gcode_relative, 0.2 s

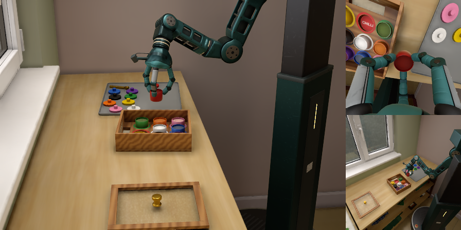R 272 380 123, 6 9 -99, 49 -87 -5, 41, tips 0 -28 152, 25 15 152, -25 15 152. Base. Camera -879 1620 710, 61 -70 -37, -76 -65 0

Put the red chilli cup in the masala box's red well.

G91 G1 X-12.6 Y30.6 Z-0.3 A-0.1 B-0.1 C7.7 S26.2
